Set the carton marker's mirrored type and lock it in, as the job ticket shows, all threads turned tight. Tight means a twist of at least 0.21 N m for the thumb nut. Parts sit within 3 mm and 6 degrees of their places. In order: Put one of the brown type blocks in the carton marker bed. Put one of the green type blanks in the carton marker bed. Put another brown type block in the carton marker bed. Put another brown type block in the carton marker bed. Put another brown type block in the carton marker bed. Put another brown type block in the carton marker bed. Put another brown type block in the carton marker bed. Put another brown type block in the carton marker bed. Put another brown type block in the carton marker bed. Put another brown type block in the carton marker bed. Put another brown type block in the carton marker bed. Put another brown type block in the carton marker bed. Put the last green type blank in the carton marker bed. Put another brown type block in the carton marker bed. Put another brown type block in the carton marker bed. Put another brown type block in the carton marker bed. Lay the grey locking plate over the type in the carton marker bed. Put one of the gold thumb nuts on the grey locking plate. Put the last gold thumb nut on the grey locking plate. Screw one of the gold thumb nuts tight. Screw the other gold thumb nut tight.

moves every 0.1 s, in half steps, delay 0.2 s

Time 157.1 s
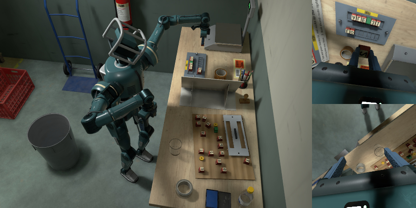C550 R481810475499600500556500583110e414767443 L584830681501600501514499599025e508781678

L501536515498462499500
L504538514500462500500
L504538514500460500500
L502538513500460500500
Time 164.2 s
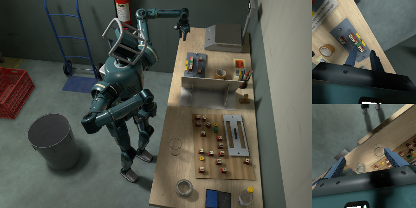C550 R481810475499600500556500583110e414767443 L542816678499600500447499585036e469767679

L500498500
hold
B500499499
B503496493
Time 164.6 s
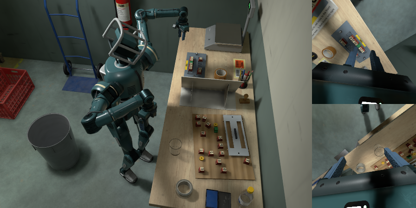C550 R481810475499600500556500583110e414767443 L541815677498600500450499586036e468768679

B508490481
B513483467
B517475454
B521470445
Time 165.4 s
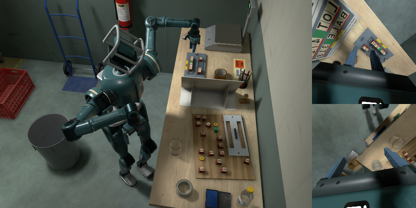C550 R464810452499600500569500572110e393767432 L559815641498600500465499594036e487768655

B521469443
B518474452
B514481464
B508488477
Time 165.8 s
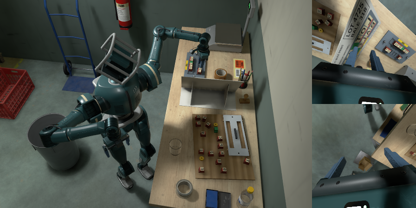C550 R439810429500600501582500557110e368767425 L570815596498600501485499599036e501768627

hold
hold
hold
hold
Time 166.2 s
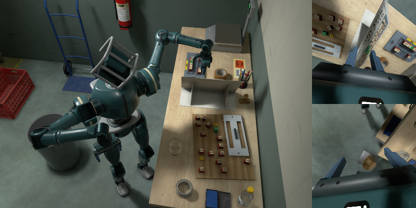C550 R431810424500600501585500552110e358767424 L571815583498600501490499600036e505768615

hold
hold
hold
hold
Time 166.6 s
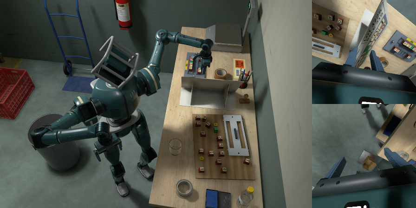C550 R432810424500600501585500552110e358767424 L571815583498600501490499600036e505768616

hold
L488506487500506500503
L474512471500512500500
L458522451500522500500
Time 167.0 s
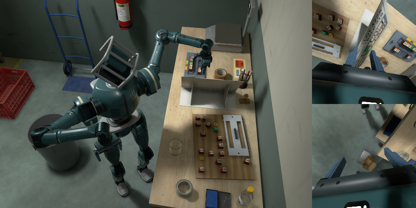C550 R432810424500600501585500552110e358767424 L571815583498600500490499600036e505768616

L447528432500530500500e504534514
L455532415498536500500e527542509
L474532402498538500500e554528494
L495532394498538500500e576510475
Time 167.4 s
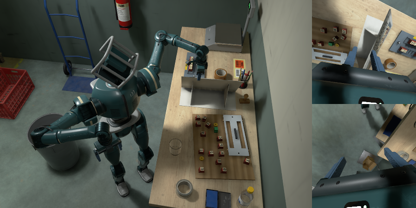C550 R431810424500600501585500552110e358767424 L562820572498600501508499600039e504771617

L507532388498540500500e590502461
L517532389498540500500
L525530392498538500500
L529528394498536500500
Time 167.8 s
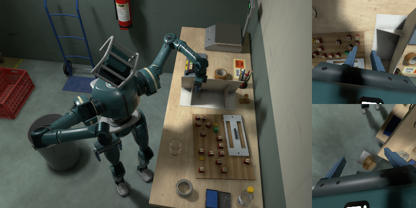C550 R432810424500600500585500552110e358767424 L561827549499600501536500593039e519774613

L533526391498536500500
L535526393498536498500
L536528395498536498500
L536530395500536498500
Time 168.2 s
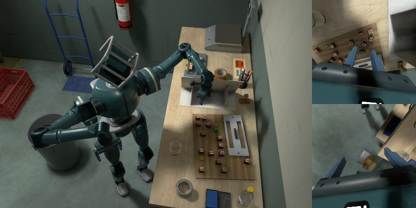C550 R432810424500600500585500552110e358767424 L567832530498600500557501582039e541783599

L533532393500536500500e558612382
L531534391500538500500e540588380
L531536393500538498500e527556388
L530542396498538498500e516534399
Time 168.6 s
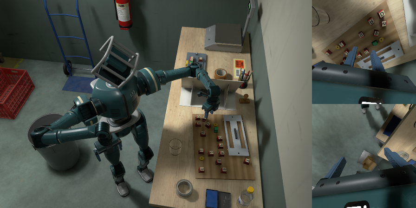C550 R432810424500600500585500552110e358767424 L575839505498600500578501562039e557805577

L530546398498538498500
L528552398498538498500
L526558400500538498500
L523564405500540496500
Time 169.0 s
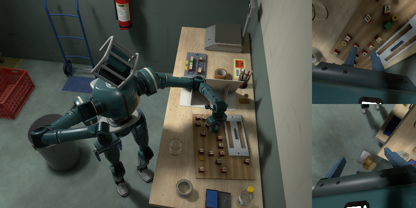C550 R432810424500600500585500552110e358767424 L581848484498600500592501539039e561815554

L521566409498538496500
L520568415498538498500
L519564421498534498500
L515552438498526498500
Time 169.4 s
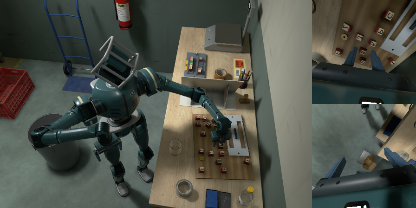C550 R432810424500600500585500552110e358767424 L585859466499600501599501516039e559819534

L511536456498518498500
L508520479498510498500
L503510494
L502504500500500498500
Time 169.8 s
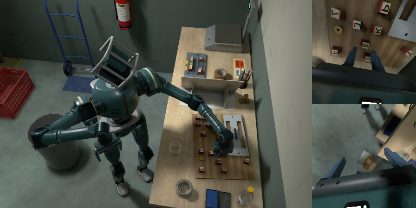C550 R432810424500600501585500552110e358767424 L588871452499600500600501495039e554821519

hold
hold
hold
hold
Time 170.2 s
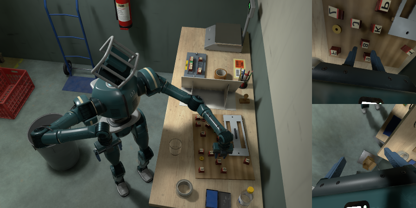C550 R432810424500600501585500552110e358767424 L588872452500600500600500494039e553821518

hold
L500500502
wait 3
L502518502
L504538502
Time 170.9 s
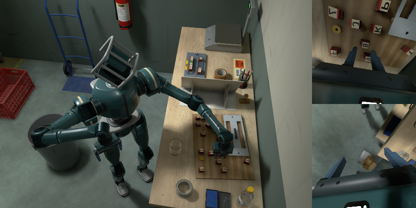C550 R432810424500600501585500552110e358767424 L588872452500600500600500494039e554821519

L504556500
L502560500
L500550500
L500534500
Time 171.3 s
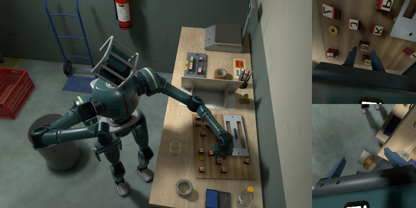C550 R432810424500600501585500552110e358767424 L589877453500600500600500495039e552823518

L500516500
L500506500
hold
L500500500500500500461
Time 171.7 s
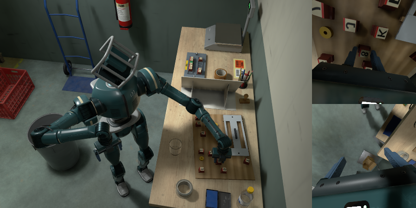C550 R432810424500600501585500552110e358767424 L589886453500600500600500494039e551826517

hold
hold
hold
hold
